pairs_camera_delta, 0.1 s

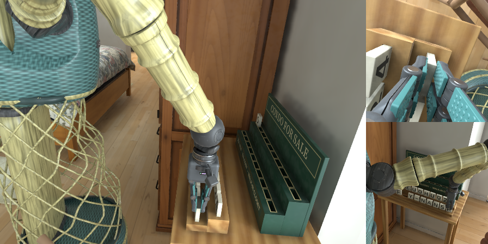R 46 231 730, -7 91 40, -100 -9 3, 12. Base. Camera 581, 6 -91 -40

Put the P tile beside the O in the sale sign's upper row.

position x=+0 y=-5 z=-2 grip=-4 | base forward=+0 left=+0 turn_left=+0.0
